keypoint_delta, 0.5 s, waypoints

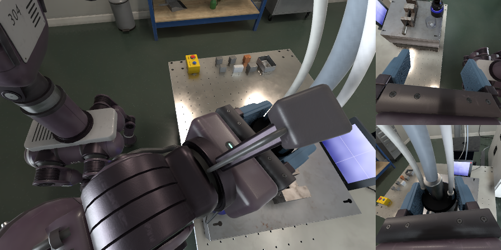R 108 185 98, 84 21 50, 51 1 -86, 56. L -67 180 650, 22 57 -79, -97 16 -16, 94. Camera 774, 0 86 51, 100 0 0

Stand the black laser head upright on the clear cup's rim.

R495456510505498492495498509 L498500501501500500501500500
